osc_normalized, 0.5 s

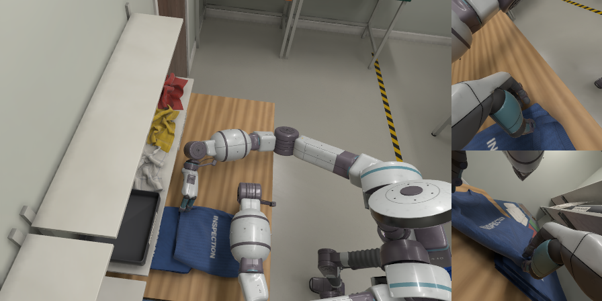R 885 -121 853, 21 37 -90, -10 93 36, 0, tips 21 50 152, 30 69 155, 6 66 152. L 620 -126 826, 4 37 -93, -2 93 37, 40, tips 21 -28 153, 30 -89 155, 5 -88 154. Base. Camera 731 522 2194, 1 -59 -81, -99 -10 7

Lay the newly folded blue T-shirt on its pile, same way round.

[0.000, 0.000, 0.000, 0.000, 0.000, 0.000, 1.00, 0.000, 0.000, 0.000, 0.000, 0.000, 0.000, 0.000, 0.000, 0.000, -0.005, -0.029, 0.183, -0.079, -0.005, -0.001, 0.22, 0.001, 0.016, 0.000, 0.000, -0.019, 0.000, 0.000, -0.018, 0.001, 0.000, 0.000, 0.000]
